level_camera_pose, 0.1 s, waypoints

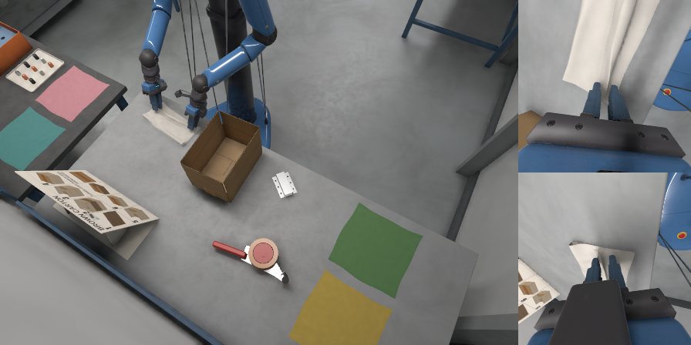R -535 1216 931, -8 89 -44, 53 41 74, 18. L -358 1214 820, -35 90 -27, 41 41 82, 18. Base. Camera 1239, -4 90 43, 100 5 0
R366804483492589456553541574018 L410804455465590473541541582018 B500500500

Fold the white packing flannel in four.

R366804482497594467553530579018 L410803454472594482545530584018
